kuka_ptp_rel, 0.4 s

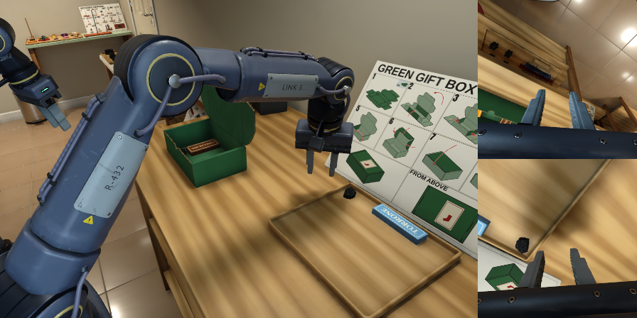R joints -2 41 -36 59 13 68 -43, 600 -402 84, 20 5 -98, -25 97 0, 37. L joints -47 -8 -21 113 -29 71 32, 356 189 183, 26 0 -97, 1 100 0, 34. Torso joints 379. Base. Camera 11 -584 478, 70 49 -52, 54 -84 -6

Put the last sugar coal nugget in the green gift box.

R: PTP_REL {A1 10.67, A2 6.73, A3 3.16, A4 -16.52, A5 2.64, A6 7.64, A7 -6.73}
L: PTP_REL {A1 -0.02, A2 -0.10, A3 0.04, A4 0.06, A5 -0.04, A6 0.04, A7 0.05}
